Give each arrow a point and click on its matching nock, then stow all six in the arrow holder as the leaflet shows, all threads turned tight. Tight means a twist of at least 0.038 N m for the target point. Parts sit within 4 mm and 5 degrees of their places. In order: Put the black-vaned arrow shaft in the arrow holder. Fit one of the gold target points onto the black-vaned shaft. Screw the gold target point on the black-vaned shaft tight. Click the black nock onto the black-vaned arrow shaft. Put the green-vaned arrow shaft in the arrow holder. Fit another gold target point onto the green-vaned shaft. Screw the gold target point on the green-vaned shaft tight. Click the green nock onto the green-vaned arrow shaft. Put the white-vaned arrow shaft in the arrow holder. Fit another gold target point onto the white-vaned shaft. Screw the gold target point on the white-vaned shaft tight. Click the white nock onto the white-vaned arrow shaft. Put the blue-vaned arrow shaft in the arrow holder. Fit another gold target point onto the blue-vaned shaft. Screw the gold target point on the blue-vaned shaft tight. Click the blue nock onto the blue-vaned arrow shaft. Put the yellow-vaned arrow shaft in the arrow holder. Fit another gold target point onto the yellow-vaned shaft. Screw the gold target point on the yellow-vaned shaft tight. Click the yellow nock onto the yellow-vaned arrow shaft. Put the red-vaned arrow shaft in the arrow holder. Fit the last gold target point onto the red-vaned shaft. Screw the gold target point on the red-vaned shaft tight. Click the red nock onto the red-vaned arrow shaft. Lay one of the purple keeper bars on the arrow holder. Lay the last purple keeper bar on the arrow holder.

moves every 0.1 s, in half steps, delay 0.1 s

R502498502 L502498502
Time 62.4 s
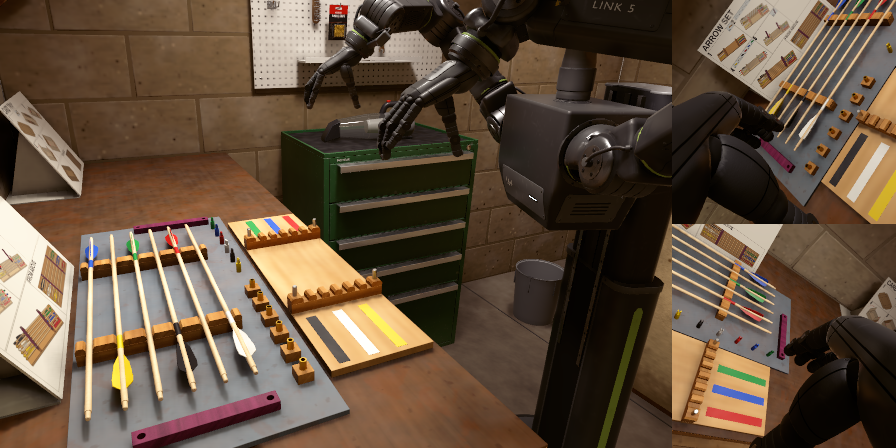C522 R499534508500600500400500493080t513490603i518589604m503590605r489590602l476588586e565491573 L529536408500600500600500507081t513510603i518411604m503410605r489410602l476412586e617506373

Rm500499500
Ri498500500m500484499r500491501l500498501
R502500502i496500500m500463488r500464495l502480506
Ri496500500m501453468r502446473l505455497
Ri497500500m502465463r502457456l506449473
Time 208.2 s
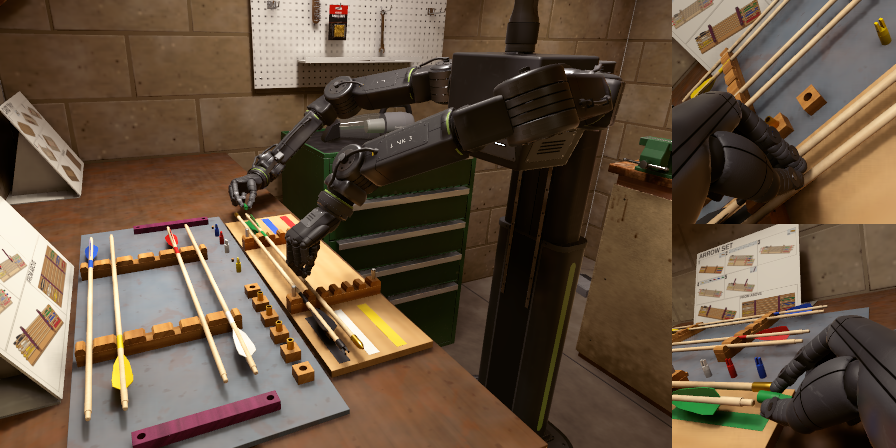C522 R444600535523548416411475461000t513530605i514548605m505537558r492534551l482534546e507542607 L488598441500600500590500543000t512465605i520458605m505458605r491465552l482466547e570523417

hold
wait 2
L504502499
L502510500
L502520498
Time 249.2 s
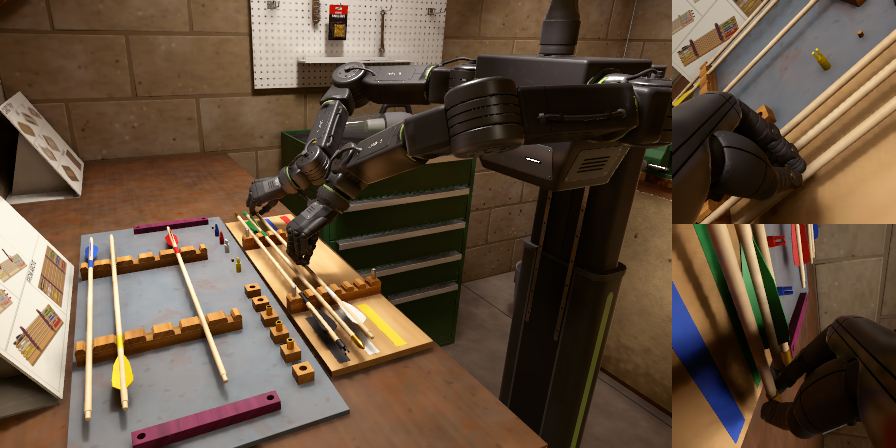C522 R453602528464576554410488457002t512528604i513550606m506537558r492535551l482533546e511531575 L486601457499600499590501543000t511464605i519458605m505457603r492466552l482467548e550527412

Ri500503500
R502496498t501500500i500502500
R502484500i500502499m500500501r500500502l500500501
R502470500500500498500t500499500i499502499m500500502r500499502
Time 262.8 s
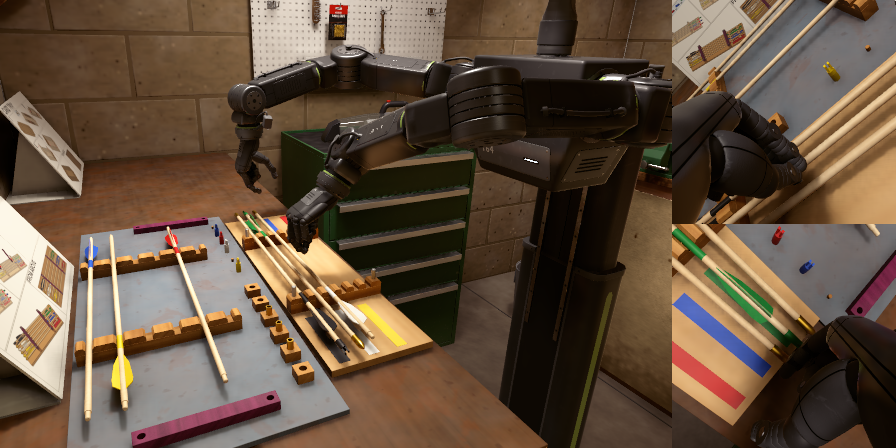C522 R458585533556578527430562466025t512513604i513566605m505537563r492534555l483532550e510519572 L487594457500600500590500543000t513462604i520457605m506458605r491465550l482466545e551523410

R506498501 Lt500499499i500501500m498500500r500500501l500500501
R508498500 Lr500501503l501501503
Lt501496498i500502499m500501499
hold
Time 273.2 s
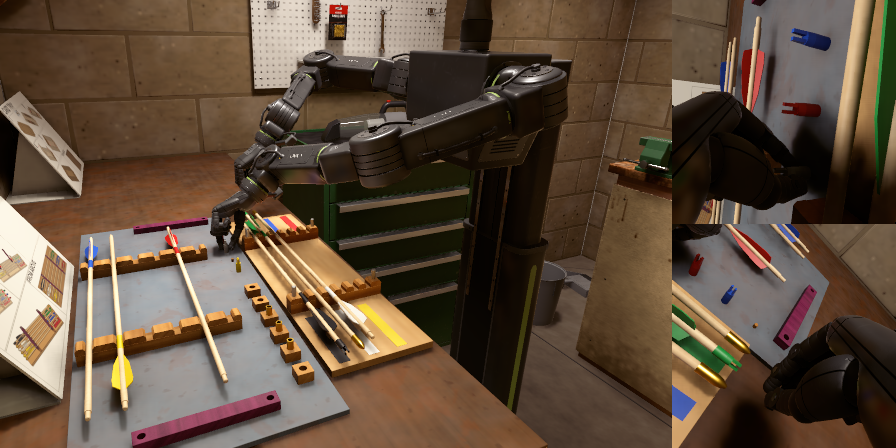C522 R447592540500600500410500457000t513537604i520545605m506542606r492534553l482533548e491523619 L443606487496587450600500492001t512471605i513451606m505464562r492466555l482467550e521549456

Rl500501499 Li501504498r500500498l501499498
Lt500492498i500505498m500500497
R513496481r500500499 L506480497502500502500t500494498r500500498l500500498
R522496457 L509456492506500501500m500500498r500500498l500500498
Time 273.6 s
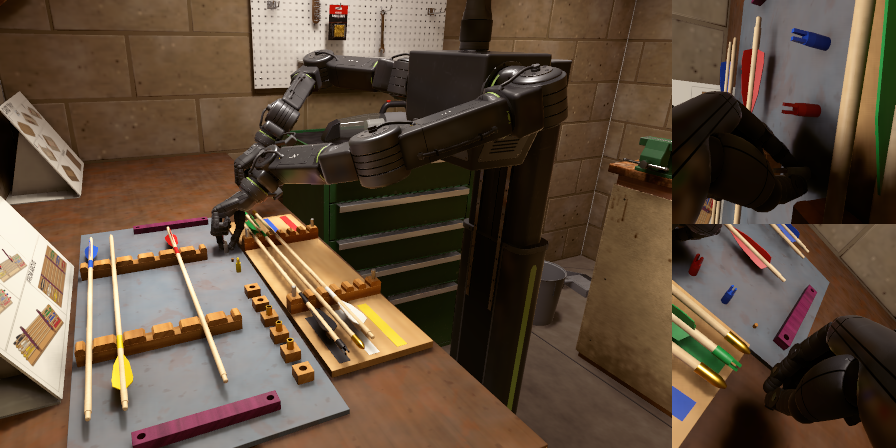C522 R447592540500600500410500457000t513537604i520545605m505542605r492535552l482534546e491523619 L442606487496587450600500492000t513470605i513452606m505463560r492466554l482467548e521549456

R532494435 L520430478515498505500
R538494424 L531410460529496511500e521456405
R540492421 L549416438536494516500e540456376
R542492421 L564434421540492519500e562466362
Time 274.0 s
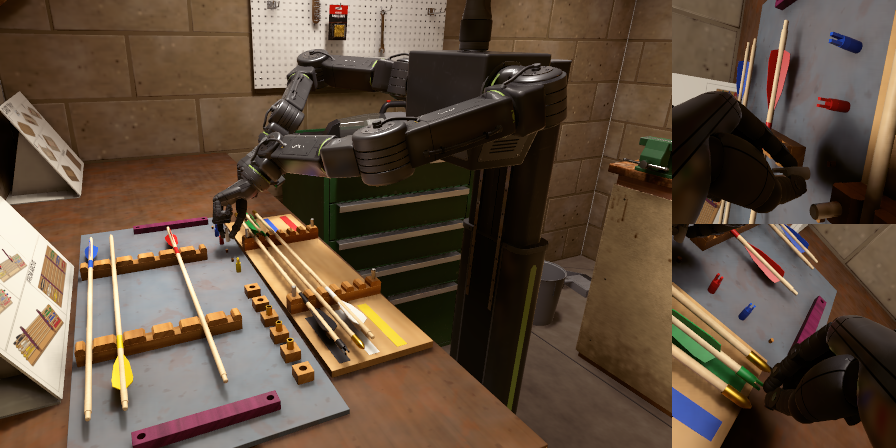C522 R451592532500600500410500457000t513537604i520545605m505542605r492535551l482534546e486522612 L445597484494590457600503493000t512470604i513452606m505463558r492466552l482467546e523546447

R540492423 L578460408540490519500
R540494423e462490426 L585480399541490521500
R540494423 L590492393539490523500
R540494423 L593498391539490523500e647536385
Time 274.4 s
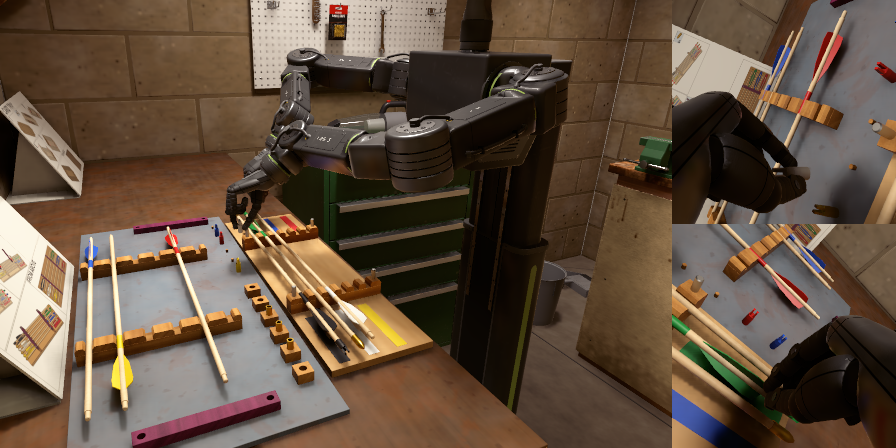C522 R457591519500600500410500457000t513537604i520545605m505542605r492535551l482534546e479521601 L455589471484596477599516500000t512470604i513452606m505463558r492466552l482467546e536542424

R540494423 L593500391539490523500e658536399
R538492424 L593502391539492523500e667524414
R538492422 L593502391539492521500e668504430
R538494422e483496410 L593502391540494519500
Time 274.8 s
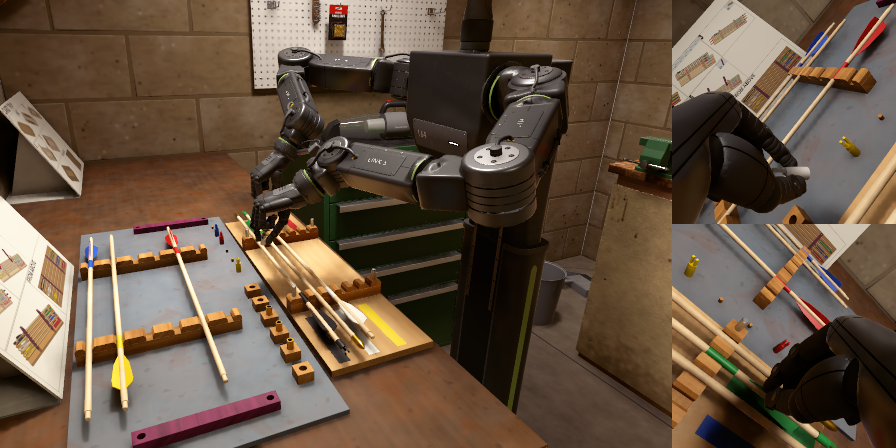C522 R464590506500600500410500457000t513537604i520545605m505542605r492535551l482534546e474521588 L470589454472596498595528511000t512470604i513452606m505463558r492466552l482467546e561547406

R540500423e488484403 L591500391542494518500
R537506428e494482403 L591500391544496516500
R533518437e497492411 L589502392543498514500
R528528446 L590502393543498512500
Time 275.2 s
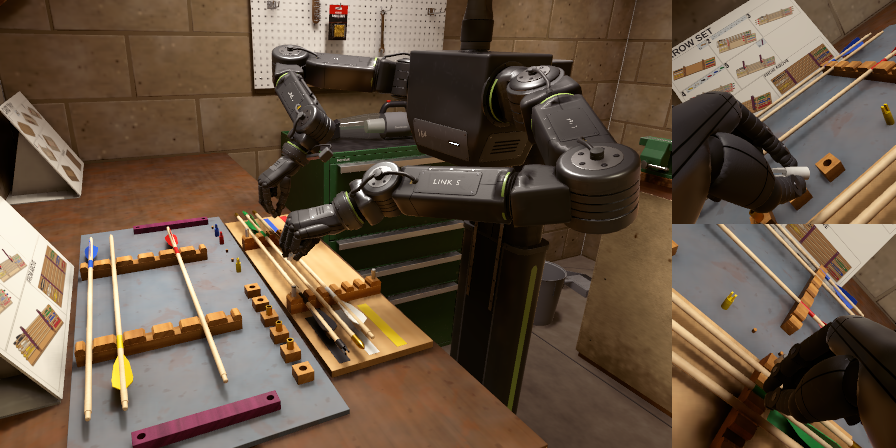C522 R469590494500600500410501457000t513537604i520545605m505542605r492535551l482534546e472519572 L483589438462591516592535520000t512470604i513452606m505463558r492466552l482467546e589544398

R521532461 L576502408538500509500
R512528479 L562502427532500506500
R507522493 L546500444525500505500
R502518500 L540498452521500504500
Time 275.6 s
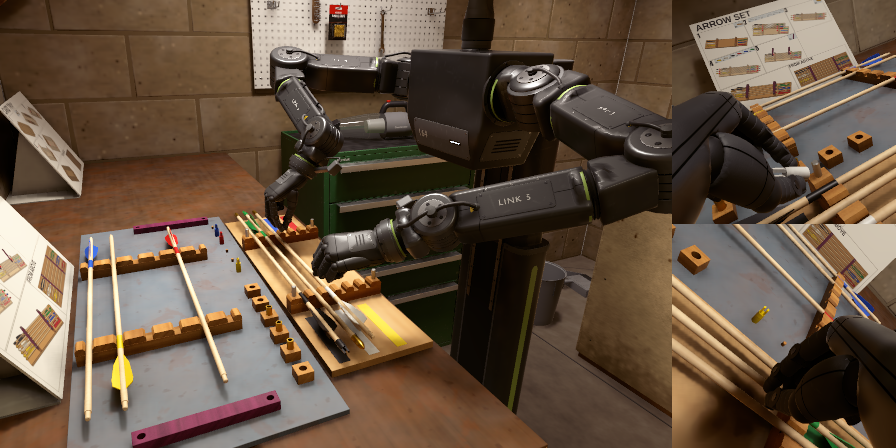C522 R474594485500600500410501457000t513537604i520545605m505542605r492535551l482534546e472521562 L498589420456581539589534530000t512470604i513452606m505463558r492466552l482467546e606536397

R502516500 L543498447522500506500
R502510500 L556498430530500507500
L575506413538502505500e534490508
L585512402544502506500e528506509
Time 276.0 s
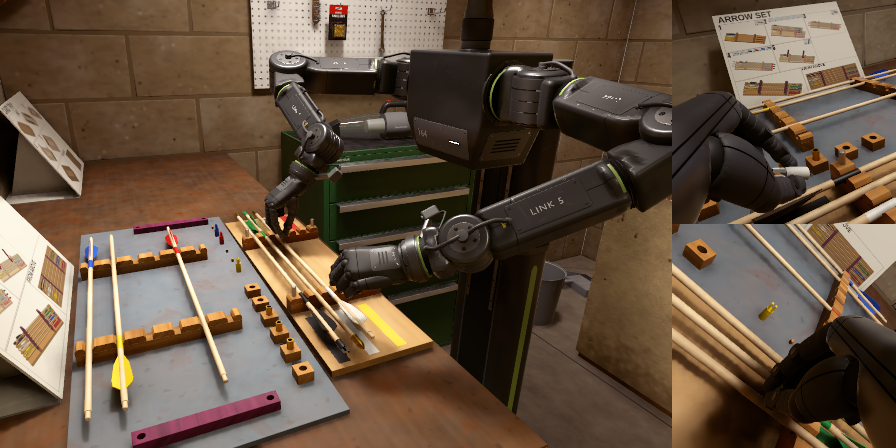C522 R474597484500600500410500457000t513537604i520545605m505542605r492535551l482534546e471523560 L504588411453573549588533535000t512470604i513452606m505463558r492466552l482467546e611529398

L586524404544502506500e511518506
L572538419540500509500t502494499i501506498m500500499r500499499e486520499
L552550439534498508500e466524494
L525556469522498506500e453528490
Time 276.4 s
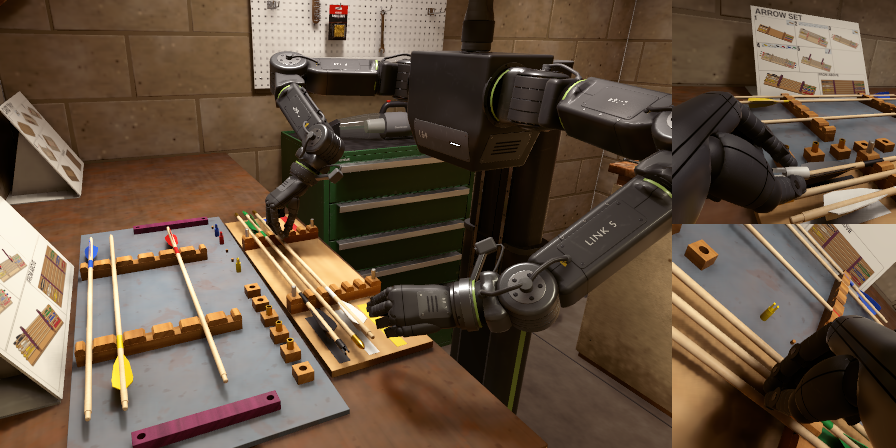C522 R474598484500600500410500457000t513537604i520545605m505542605r492535551l482534546e471524561 L518591395451557566587528541000t512470604i513452606m505463558r492466551l482467546e614531399

L504552489511498504500
L496534503
L497516505
L501504504500500500500
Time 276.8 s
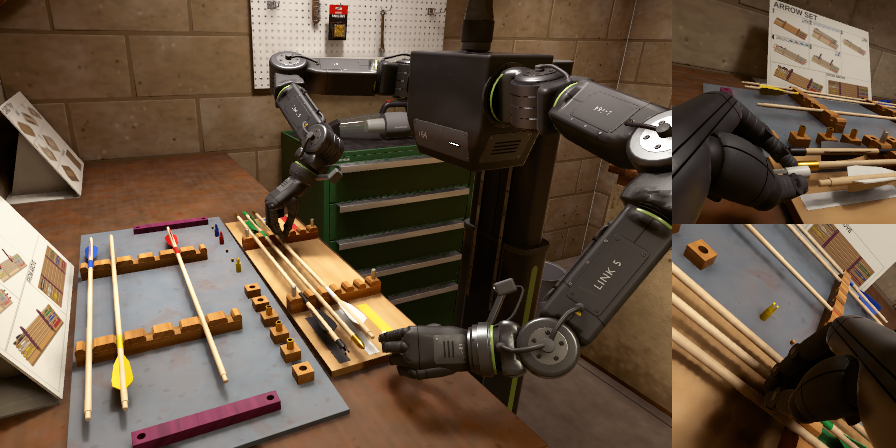C522 R474598484500600500410500457000t513537604i520545605m505542605r492535551l482534546e471524561 L521599391448548571586526545000t513470605i513452605m505463558r492465551l482467546e608535397

hold
hold
Lt500494498
hold
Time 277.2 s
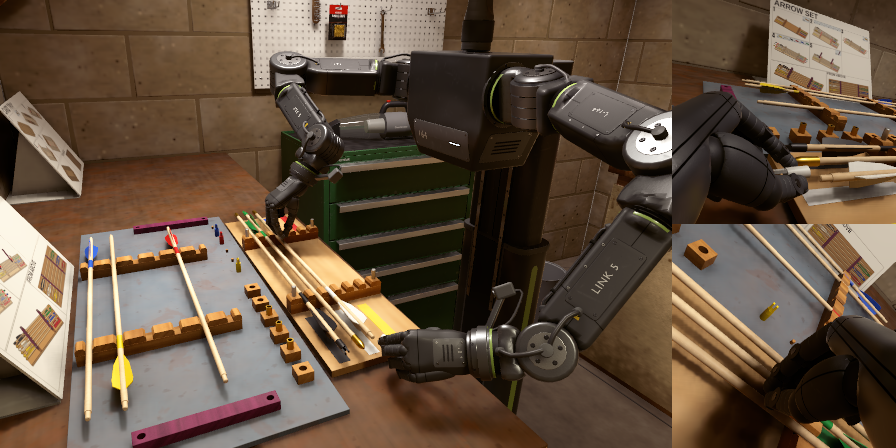C522 R474598484500600500410500457000t513537604i520545605m505542605r492535551l482534546e472524561 L521600391448548571586526545000t513470605i513452605m505463558r492465551l482467546e607535397

R501500504 L499498504
R499500506 L499496506
L499496506
hold
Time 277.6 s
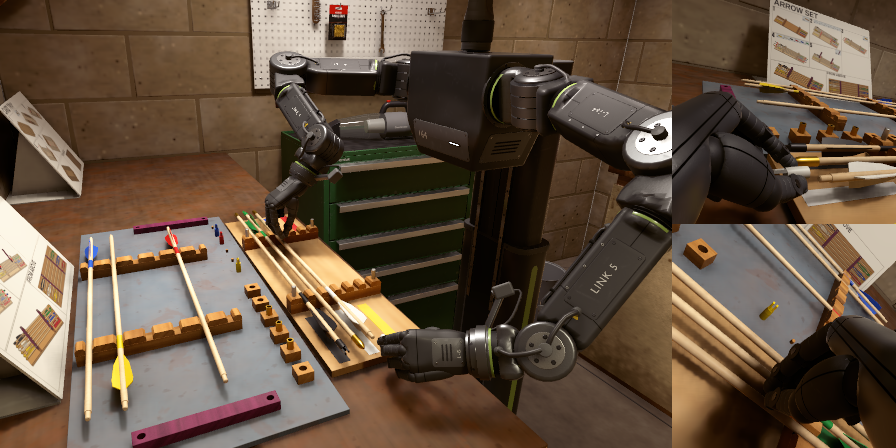C522 R474598484500600500410500457000t513537604i520545605m505542605r492535551l482534546e471524561 L520600391448548571586526545000t513470605i513452605m505463558r492465551l482467546e607535397

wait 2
R502502502
R500512502
R500520500
R500524500
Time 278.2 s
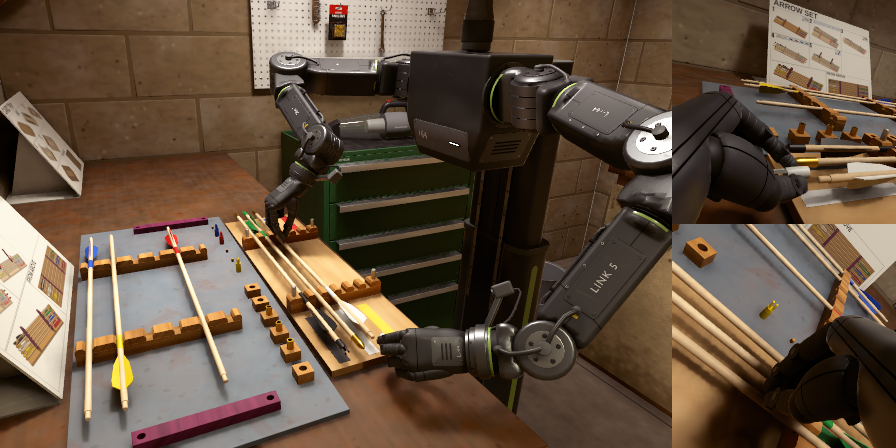C522 R474598484500600500410500457000t513537604i520545605m505542605r492535551l482534546e471524561 L520600391448548571586526545000t513470605i513452605m505463558r492465551l482467546e607535397

R500522502
R503522504t500509497i499497499m500497499
R503522504t500510497i499496499m500497500
R501524504i500497499
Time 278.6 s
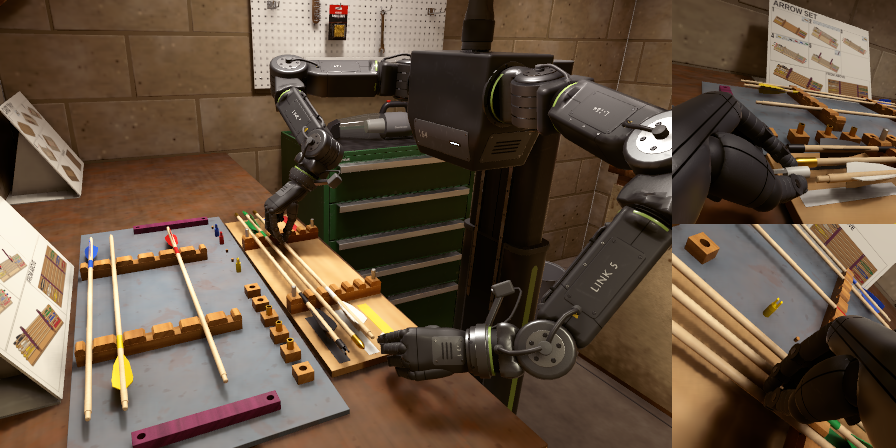C522 R474600484500600500410500456000t513537604i520545605m505540603r492535551l482534546e471526560 L520600392448548571586526545000t513470605i513452605m505463558r492465551l482467546e607535397

R498524502t500509498
R498526502r500500501
R498528502
L496500501
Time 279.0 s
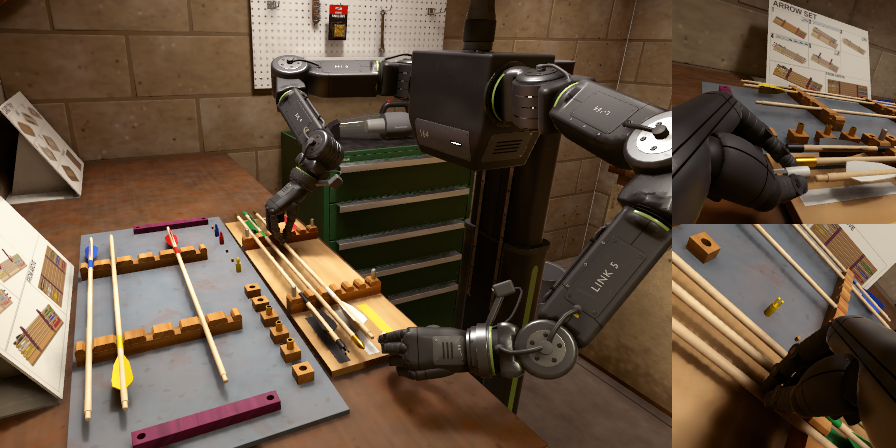C522 R474600484499600500410499456000t513538605i520545605m505538603r492535551l482534546e472526560 L521600392448548571586526545000t513470605i513452605m505463558r492465551l482467546e607535397

Lt499494499
hold
hold
hold
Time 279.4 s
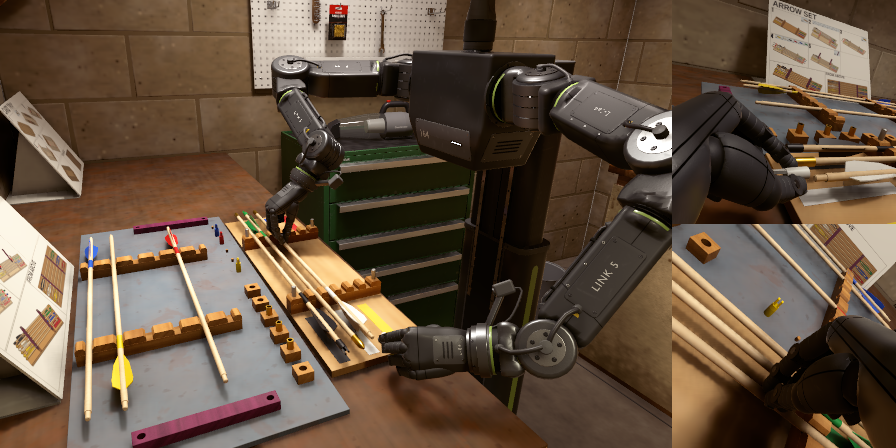C522 R474600484499600500410499456000t513538605i520545605m505538603r492535552l482534546e472526560 L521600392448548571585526545000t512470605i513452605m505463558r492465551l482467546e607535397

L493506503
L491512504
R499530504 L489516506
L489514504
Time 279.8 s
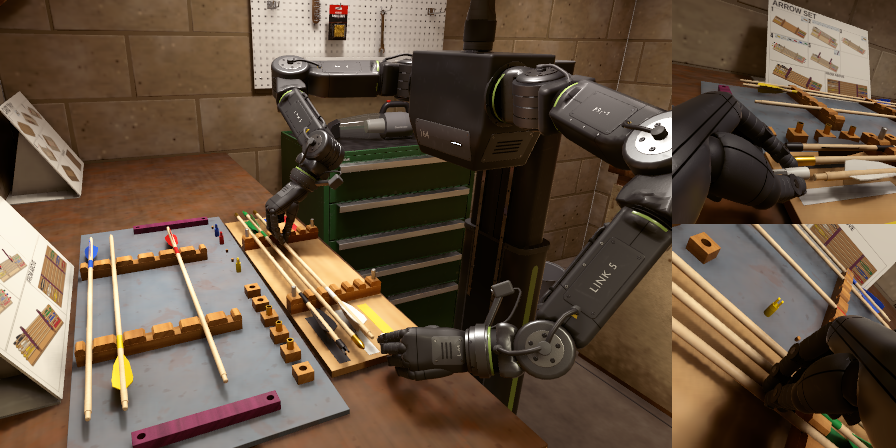C522 R474600484499600500410499456000t513538605i520545605m505538603r492535552l482534546e472526560 L520601392448548571586526545000t512470605i513452605m505463558r492465551l482467546e606536397

L491510504
Lt502494498i501505499
hold
hold
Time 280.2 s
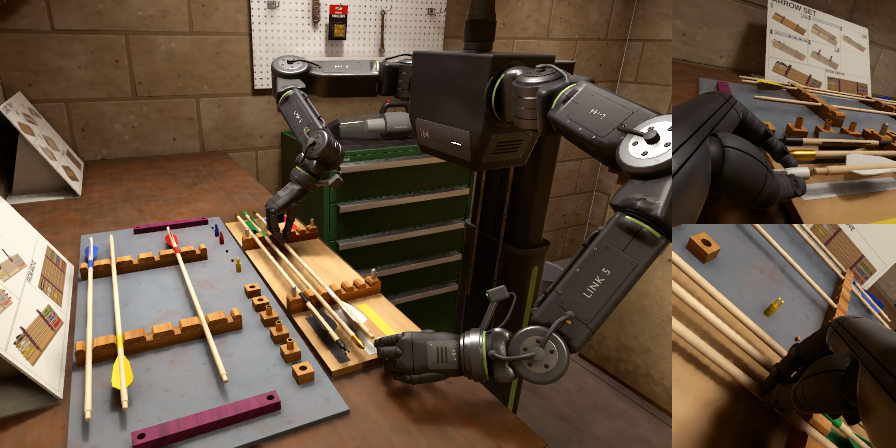C522 R474600484499600500410499456000t513538605i520545605m505538603r492535552l482534546e471526560 L519603393448548571586526545000t512470605i513452606m505463558r492465551l482467546e604537397

hold
hold
L496502499
L493502497
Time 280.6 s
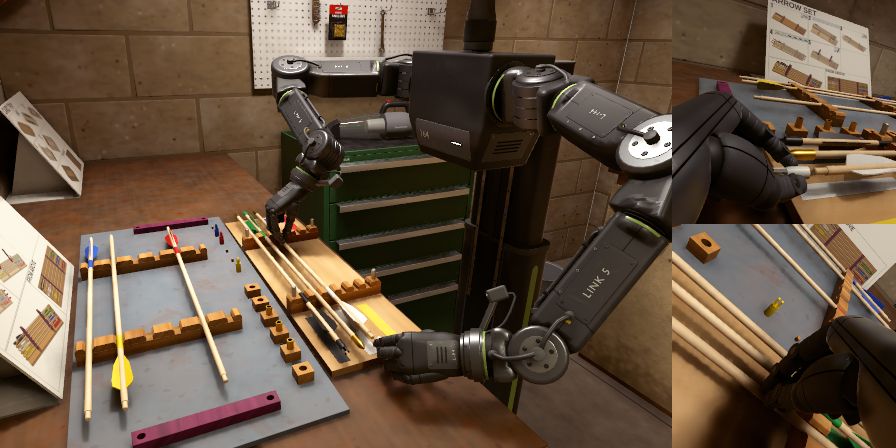C522 R474600484499600500410499456000t513538605i520545605m505538603r492535552l482534546e471526560 L519603393448548571585526545000t513470605i514451606m505463558r492465551l482467546e604537397

L491502498
hold
hold
L496502501
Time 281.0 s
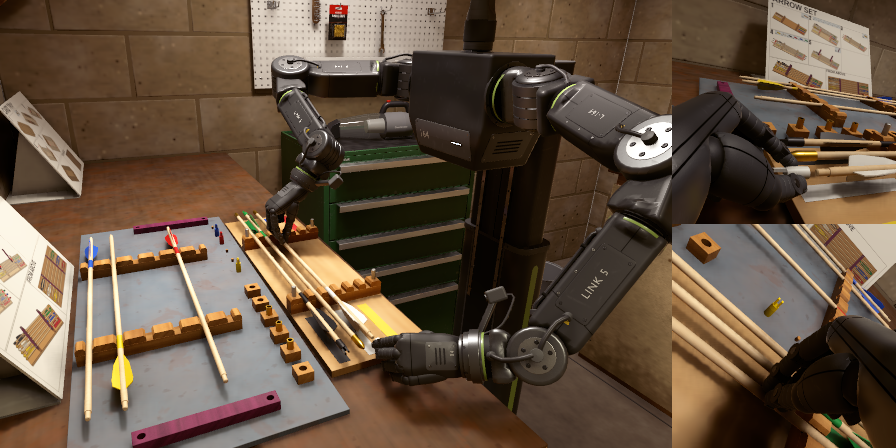C522 R474600484499600500410499456000t513538605i520545605m505538603r492535552l482534546e471526560 L519603392448548571585526545000t513470605i514451606m505463558r492465551l482467546e604537397

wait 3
L496502503502502502500
L496502503505502503500
L496502503507502503500
L494502503
L495500505504500501500
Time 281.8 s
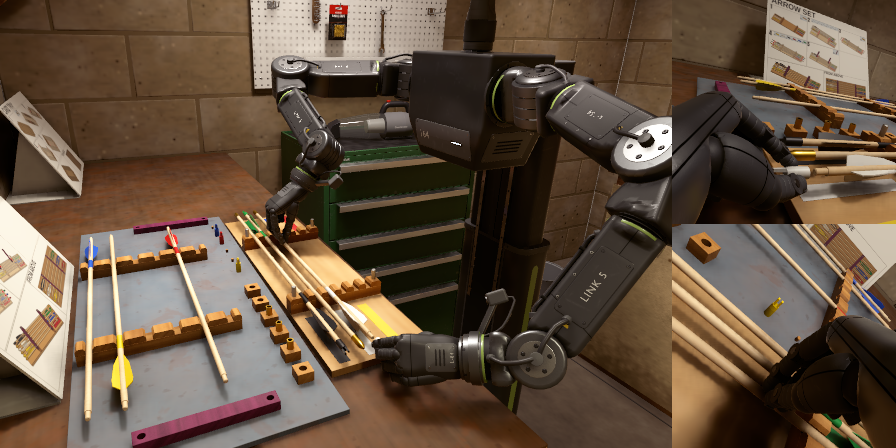C522 R474600484499600500410499456000t513538605i520545605m505538603r492535552l482534546e471526560 L519603393448546572585526545000t513470605i514451606m505463558r492465551l482467546e603537397

L493500505
L493502505
L493504505
L491504506
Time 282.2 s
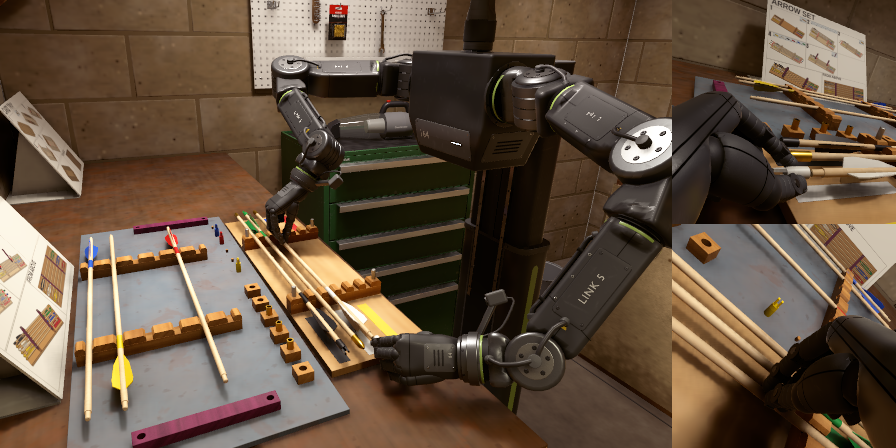C522 R474600484499600500410499456000t513538605i520545605m505538603r492535552l482534546e471526560 L518603394448544573585526545000t513470605i514451606m505463558r492465551l482467546e602538397

L491504504
L491504504
L491504504
hold
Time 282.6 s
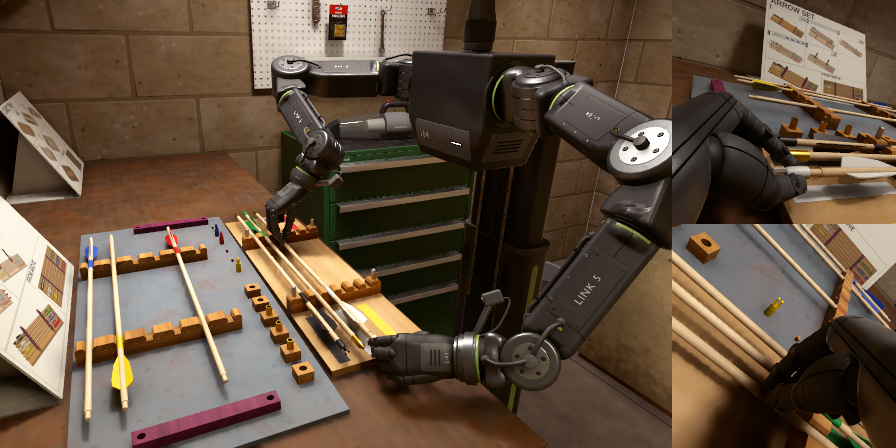C522 R474600484499600500410499456000t513538605i520545605m505538603r492535552l482534546e471526560 L517603394448544573585526545000t513470605i514451606m505463558r492465551l482467546e602538397

L493502505
hold
L495502505
hold
